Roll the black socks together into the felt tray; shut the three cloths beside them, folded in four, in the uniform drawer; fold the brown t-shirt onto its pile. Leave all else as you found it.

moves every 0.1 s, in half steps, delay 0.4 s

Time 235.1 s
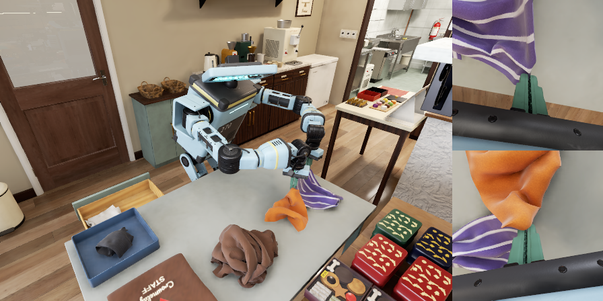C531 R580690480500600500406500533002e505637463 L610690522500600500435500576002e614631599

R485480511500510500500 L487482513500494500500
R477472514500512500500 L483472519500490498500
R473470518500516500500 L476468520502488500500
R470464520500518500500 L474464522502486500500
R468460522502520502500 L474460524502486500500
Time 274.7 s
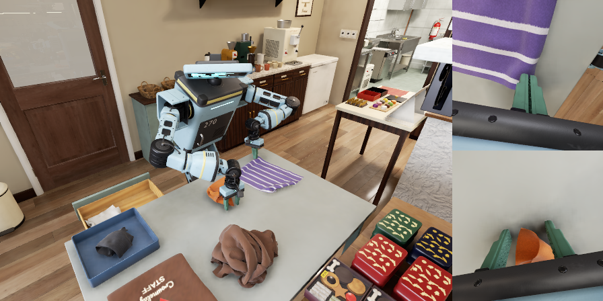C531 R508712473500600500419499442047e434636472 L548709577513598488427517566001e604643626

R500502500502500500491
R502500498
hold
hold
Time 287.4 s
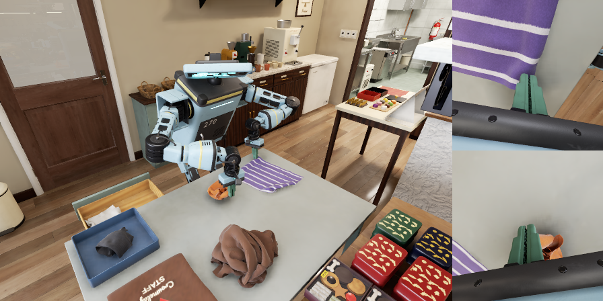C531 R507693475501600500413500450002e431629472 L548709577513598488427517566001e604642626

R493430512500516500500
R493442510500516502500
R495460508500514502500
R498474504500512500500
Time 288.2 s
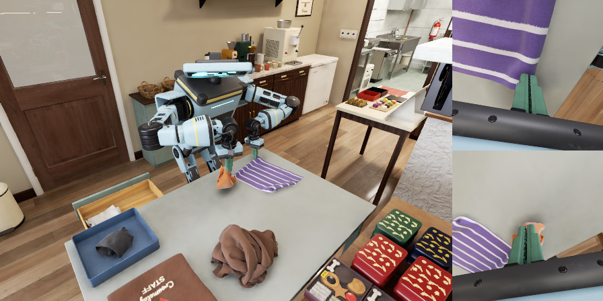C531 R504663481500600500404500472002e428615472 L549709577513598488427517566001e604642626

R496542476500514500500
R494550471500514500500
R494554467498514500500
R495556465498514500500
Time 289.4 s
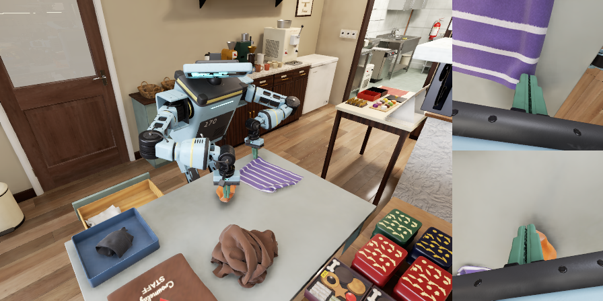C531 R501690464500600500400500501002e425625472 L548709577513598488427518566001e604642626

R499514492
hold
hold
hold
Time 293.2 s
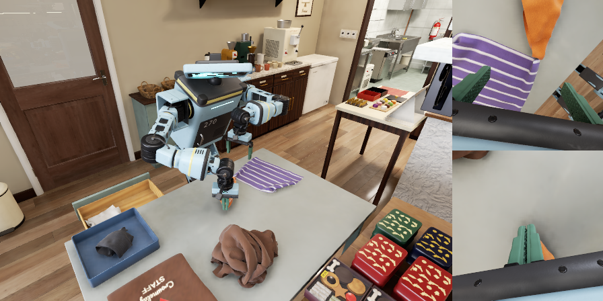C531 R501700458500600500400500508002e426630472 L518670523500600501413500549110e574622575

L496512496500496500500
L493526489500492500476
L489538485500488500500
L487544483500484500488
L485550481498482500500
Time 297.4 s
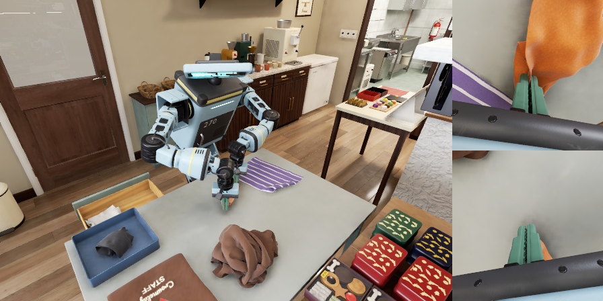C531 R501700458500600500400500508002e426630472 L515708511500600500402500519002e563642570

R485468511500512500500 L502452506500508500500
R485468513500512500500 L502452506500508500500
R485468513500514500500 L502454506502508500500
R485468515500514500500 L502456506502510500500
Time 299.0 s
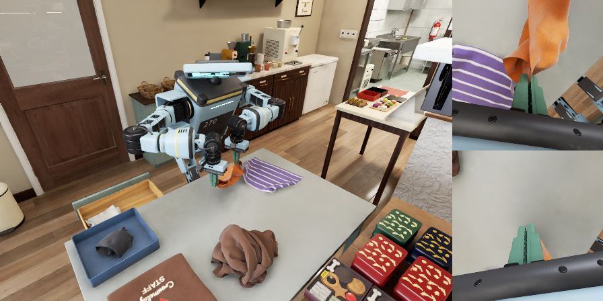C531 R486675471500600500409500542002e409620475 L515675517500600500413500549002e569624572

R494492506 L500492502
hold
hold
L500500500
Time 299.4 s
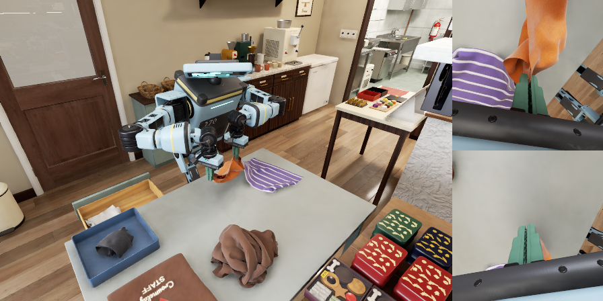C531 R483671474500600500412500548002e406619476 L514671518500600500418500557002e569622572

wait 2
R502504502 L500512504500502500500
R504508504500498500500 L497526510
R506512504 L497536514500502500500
R506514504500498498500 L495542516500504502500
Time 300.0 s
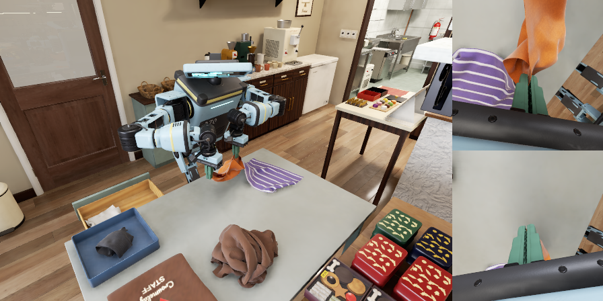C531 R482670475500600500413500549002e406619476 L514670519500600500418500558002e569621572

R506516504500498498500 L495544516
R504514504500496500500 L495542516500502500500
R504510504 L497532512
R504506502 L499520508500502500514
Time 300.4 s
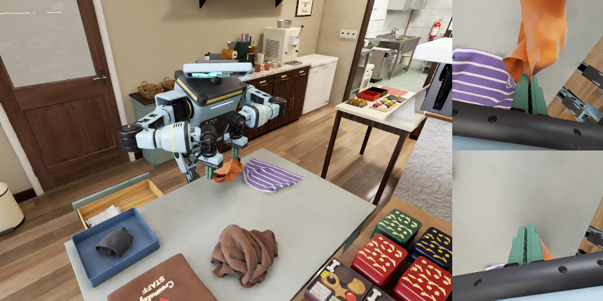C531 R483672476500600500412500548002e406620476 L514676521500600500419500559002e571626573

R502504500 L500510504
R500502500 L500504502
hold
L500500500500500500517
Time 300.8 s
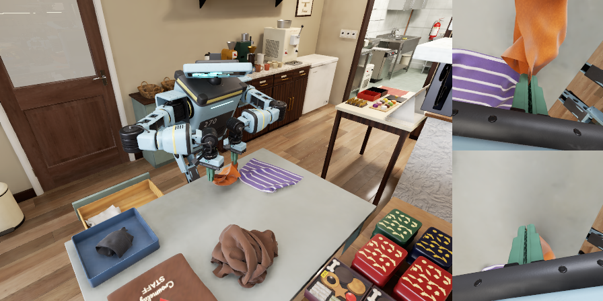C531 R484674477500600500411500546002e407621476 L513684524500600500420500560002e572630574

hold
hold
hold
R500498500 L500498500500500500504
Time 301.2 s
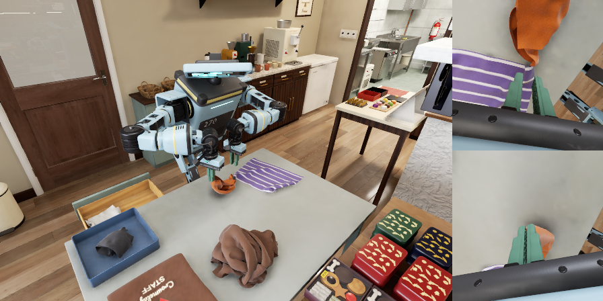C531 R484675477500600500411500546002e407621476 L513685524500600500420500561016e572630574

R502490504500498500500 L508494503498502502500
R505480510500496500500 L517490507496504504504
R511466519500494500500 L531484512491506507500e544492531
R514454525500492500500 L541480515487506511504e559492547
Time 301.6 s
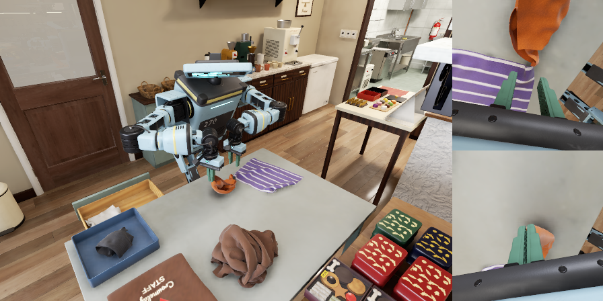C531 R484675477500600500411500546002e407621476 L513685524500600500420500561033e572630574

R518446531500490500500 L549476520485508513500
R519442536500488500500e529472494 L551476522485510515504
R517446535500488502500e529472494 L546484524485510515500
R518450533500488502500e528472496 L538488525485510515500
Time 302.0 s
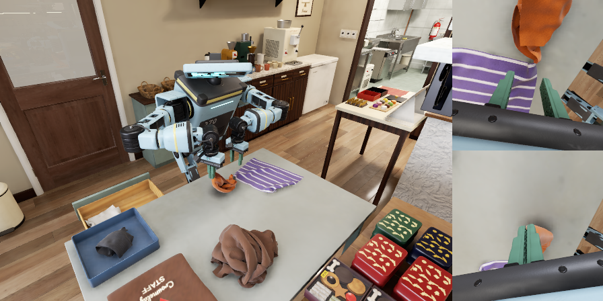C531 R486669480500600500410500543002e409619475 L518682526496600495423500563045e581629580

R518454533502488500500 L532492522485508513500
R518462533502488500500 L528498522485504515504
R515468535500488500500 L526506524487504517500
R519460540500488500500 L528500522485504517500
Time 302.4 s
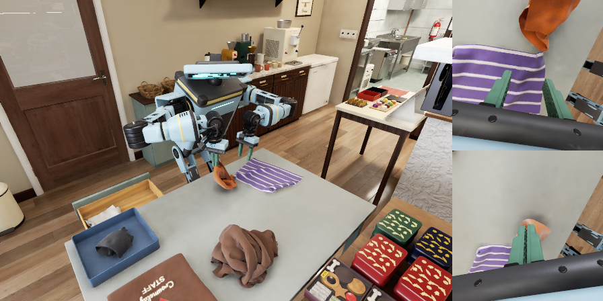C531 R489658486500600500407500536002e414614474 L527678530486598485427500568049e591631591

R519462542500486500500 L526502524485504517500
R519464542500486500500 L526502524485504517504
R519466540502488500500 L524502522485504515500
R519470538502488500500 L523502520487504515500
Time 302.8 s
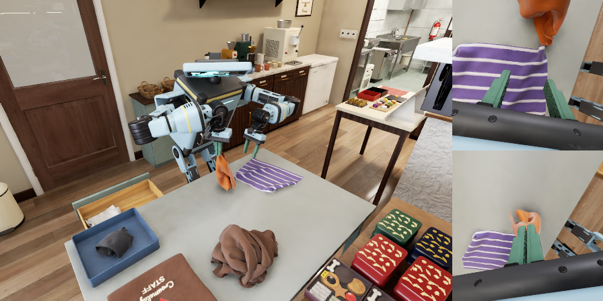C531 R493649494500600500404500527002e420610474 L534677536474593475430500571053e599634607

R516474533500488500500 L521502518489504515500
R514476529500488500500 L519502515489504513503
R512480525500492500500 L515502513489502509500
R509484519500494500500 L511502511491502507500
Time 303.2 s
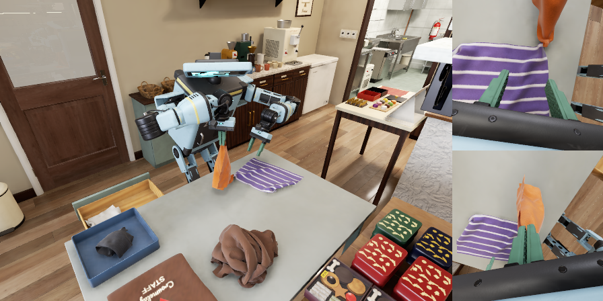C531 R497641503500600500402500517002e428605473 L540677541462586465432500574057e604640623

R503492510
R500498502 L502500500
hold
hold
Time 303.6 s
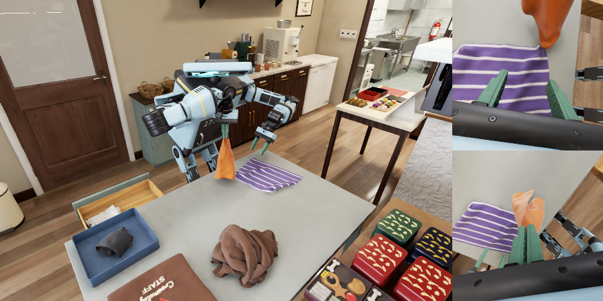C531 R501636510500600500400500509002e435601474 L544678544453578459434500576060e605643635

hold
hold
hold
hold
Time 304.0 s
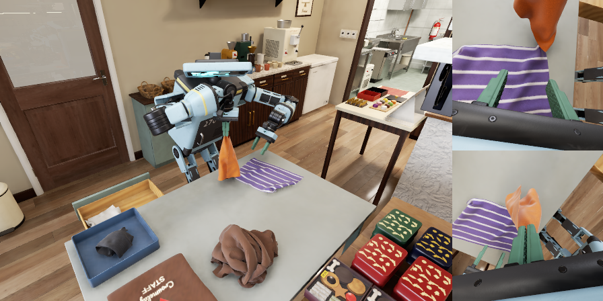C531 R501635511500600500400500508002e436600474 L545678545451577458435500576060e605644637

hold
hold
hold
hold
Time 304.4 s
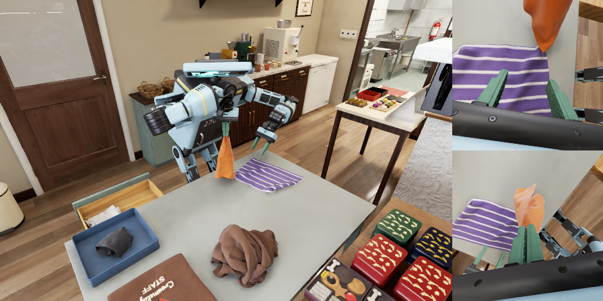C531 R501635511500600500400500508002e436600474 L545678545451577458435500576060e605644637

R502500500500492500500
R502498502500486500500e500494502
R502498502500482500500
R500498502500478500500
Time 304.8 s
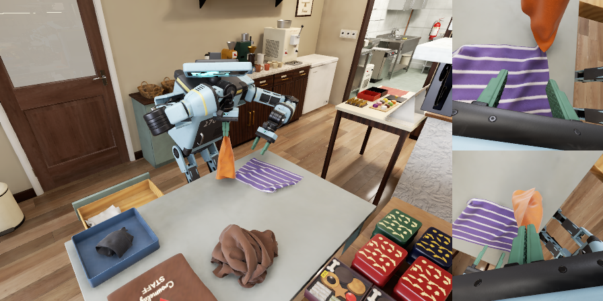C531 R501635511500600500400500508002e436600474 L545678545451577458435500576060e605644637

R502496502500476500500
R502500502500474500500
R502498502500472500500
R502498502500470500500
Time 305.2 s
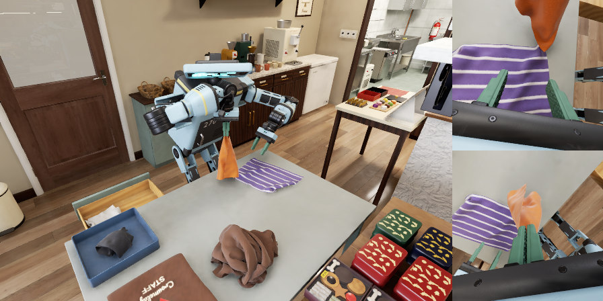C531 R501634511500600500400500497002e436600475 L545678545451577458435500576060e605644637

R502498502500468500500
R502498504500466500500
R502498504500466500500e498490502
R502498502500466498500e492480505
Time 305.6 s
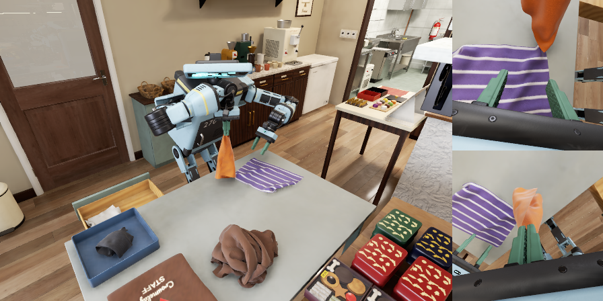C531 R502634512500600500402500479002e437601474 L545678545451577458435500576060e605644637

R502496502500464498500
R502498504502464500500
R502498504500464500500
R502498502500462500500
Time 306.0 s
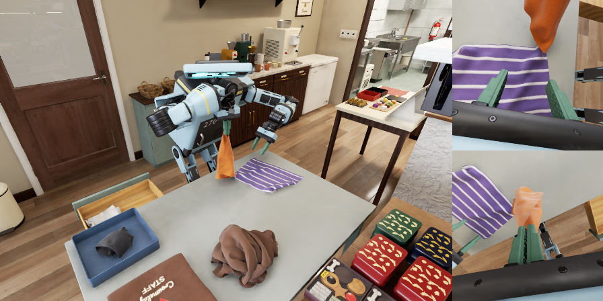C531 R502634512500600500411500455002e439600475 L545678545451577458435500576060e605644637

R502498502500464500500
R502498504500464500500e498490502
R502498504500464500500e496480506
R502496504500466500500
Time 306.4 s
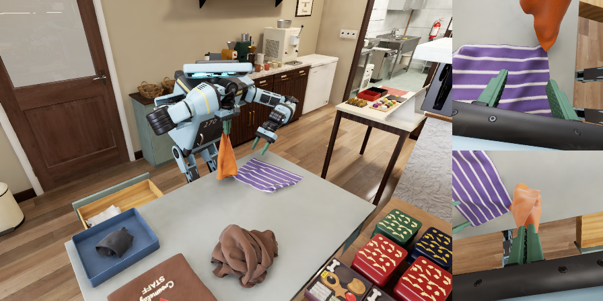C531 R502633513500600500429500430002e439600475 L545678545451577458435500576060e605644637

R502496504500468500500
R502498502500468500500
R502498502500468500500
R502498502500470500500e502498500
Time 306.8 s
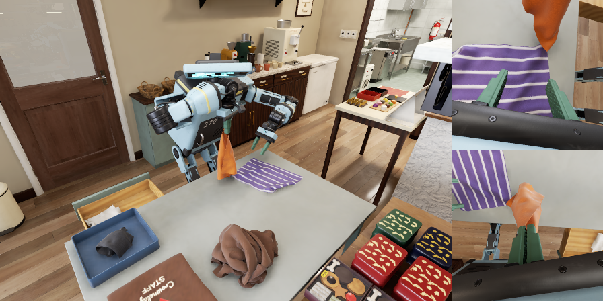C531 R503633514500600500448500414002e439599475 L545678545451577458435500576060e605644637

R502498504500468500500e498490502
R502498504500466498500e494486504
R502498502500466500500
R502498502500466500500
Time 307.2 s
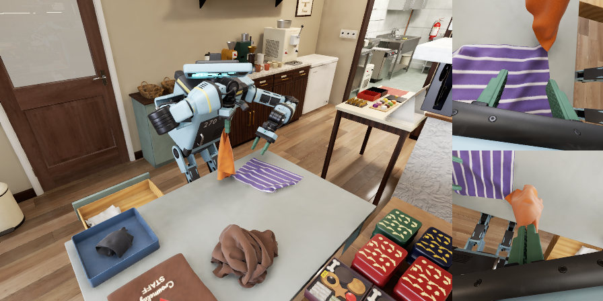C531 R503632514500600500474500403002e441599475 L545678545451577458435500576060e605644637

R504498504500466500500
R502498504500464500500
R502496504500464500500e502498500
R502496504500466500500e498490502
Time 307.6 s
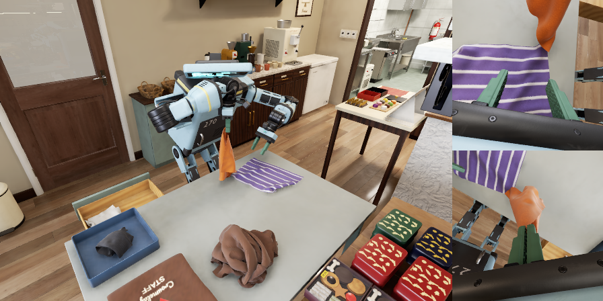C531 R504632515500600500496500400002e441598476 L545678545451577458435500576060e605644637

R502498502500466500500e496486504
R502498502500466498500
R502498502500468498500
R502496502500470500500
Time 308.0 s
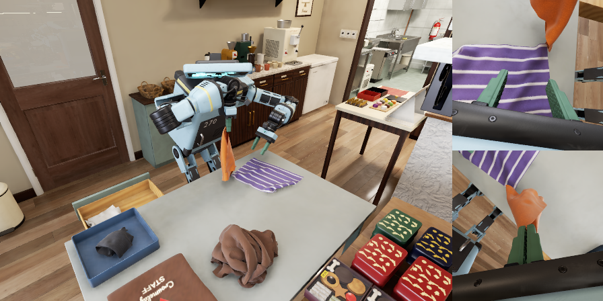C531 R504631516500600500523500403002e442598475 L545678545451577458435500576060e605644637

R502498504500472500500
R502498504500472500500
R502498502500474500500e504500500
R502498502500476500500e496486504
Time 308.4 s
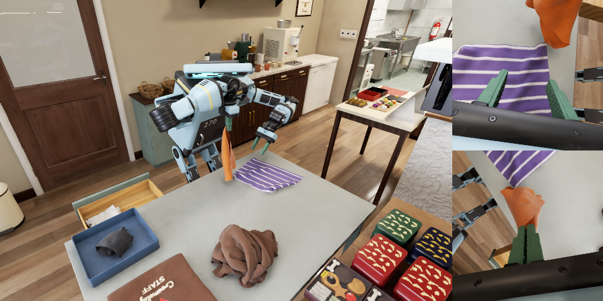C531 R504631517500600500547500412002e442597476 L545678545451577458435500576060e605644637

R502498502500478500500e494480506
R502498502500482500500
R502498502500486500500
R500500500500488500500
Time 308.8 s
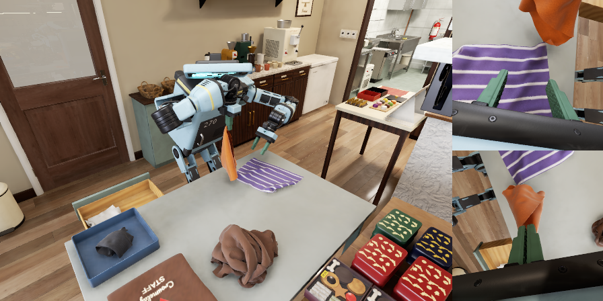C531 R505630517500600500567500425002e443597476 L545678545451577458435500576060e605644637

R500500500500492500500
hold
hold
hold
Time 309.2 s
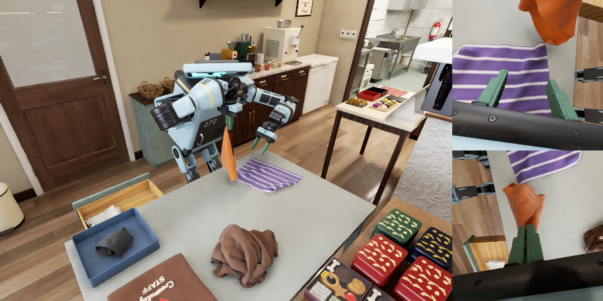C531 R505630518500600500576500435002e444596476 L545678545451577458435500576060e605644637

hold
hold
hold
hold
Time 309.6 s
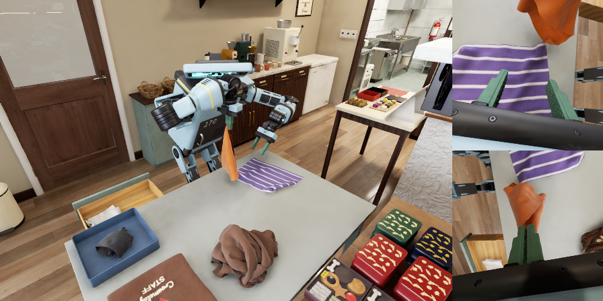C531 R505630518500600500577500437002e444596476 L545678545451577458435500576060e605644637

hold
hold
hold
R496508498
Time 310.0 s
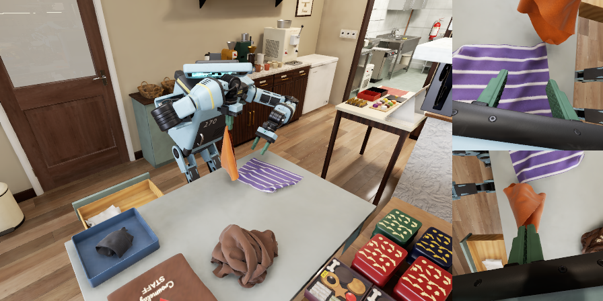C531 R505630518500600500577500437002e444596476 L545678545451577458435500576060e605644637

R494516496
R491522491
R489526491
R489528491e480512495
R491526491
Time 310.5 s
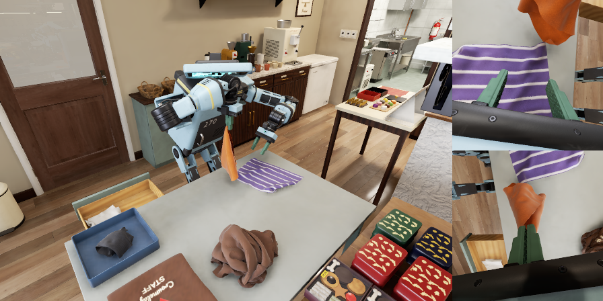C531 R505631517500600500577500437002e443597476 L545678545451577458435500576060e605644637

R492522493
R494516496
R496510496
R498504498
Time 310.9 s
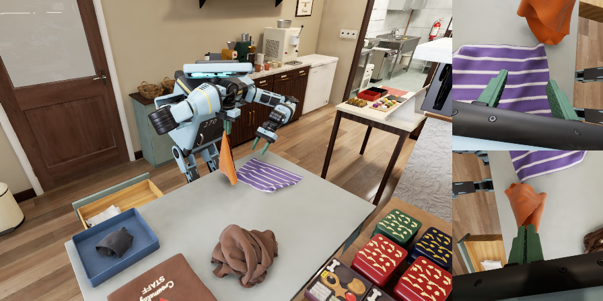C531 R502637515500600500577500437002e439600475 L545678545451577458435500576060e605644637

hold
hold
hold
R498496494500492500500 L502500498502498500500
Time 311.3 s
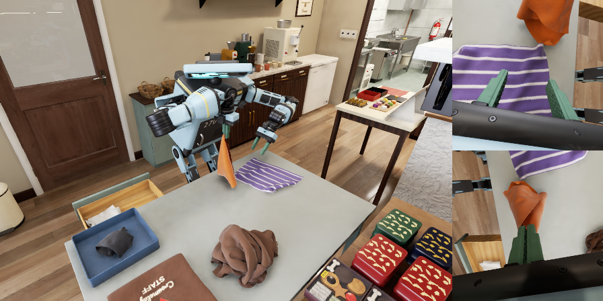C531 R501640514500600500577500437002e438602474 L545678545451577458435500576060e605644637

R497492486500482500500 L502500496502498498497
R496490480500476500500 L502500494502498498500
R496490476500472498500 L502500494502498498500
R496492472500470498500 L502500494502498496500
R494496469500468500500 L502500494504498496496
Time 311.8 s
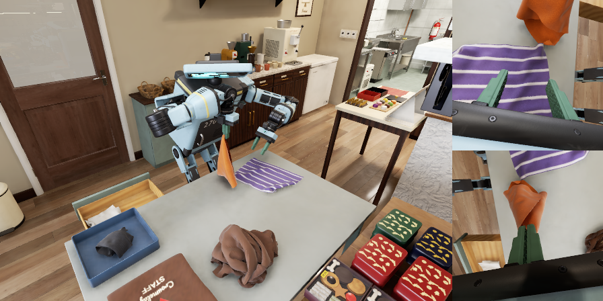C531 R501639514500600500579500439002e438602474 L545678545452577458435500576060e605644637

R495510465502466500500 L505498492504498496500
R497524460504468498500e474522496 L505498492504496496500
R499542454506468498500e470528496 L505500492504496494500
R500556450506466498500 L505500492504496494496
